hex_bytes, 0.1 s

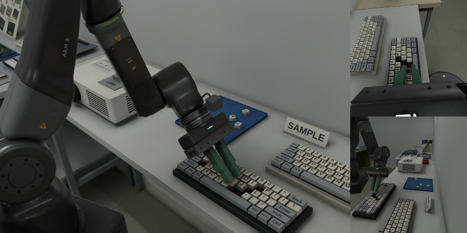R 66 505 581, 46 75 -47, -72 0 -69, 14. Camera 573, -5 52 85, 99 10 0

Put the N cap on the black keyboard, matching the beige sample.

8028038087FB80380BFF1
